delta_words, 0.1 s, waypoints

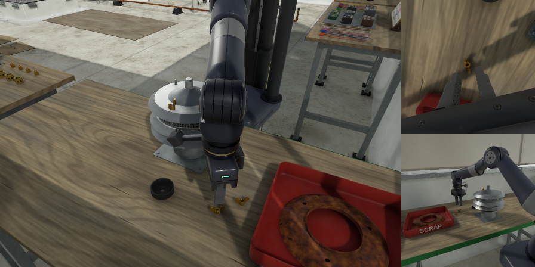R 36 439 380, 0 100 1, -13 -1 99, 27. Base. Camera 507, 0 60 80, 100 0 0

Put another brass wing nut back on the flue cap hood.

R down 12 near 2 ccw 1 B500501500
